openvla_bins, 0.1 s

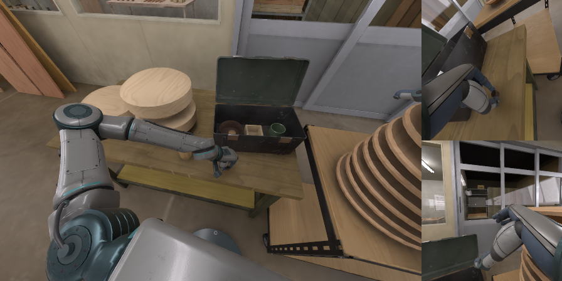R 384 -127 244, -25 -33 91, 63 -77 -10, 93, tips 15 -10 122, 21 103 119, 4 105 123, -13 105 119, -28 102 98. L 79 122 645, 0 63 78, -90 35 -28, 0, tips 15 -34 122, 16 -63 122, 7 -32 75, -8 -29 68, -16 -30 59. Camera 643, 0 -62 -79

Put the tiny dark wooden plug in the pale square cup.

128 128 128 128 128 128 255 128 128 128 128 128 128 128 128 128 128 128 128 128 128 128 131 114 118 128 127 126 1 128 128 128 128 128 128 128 128 127 128 128 127 128 128 128
